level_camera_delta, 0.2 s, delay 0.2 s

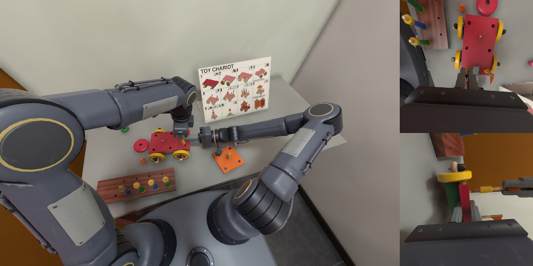R -66 593 369, -99 14 -4, -14 -99 0, 17. L -80 504 333, -12 99 -1, -6 0 100, 5. Base. Camera 669, 0 82 57, 100 0 0

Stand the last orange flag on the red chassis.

R500499500500500502490 L503504502500503500495 B500500500
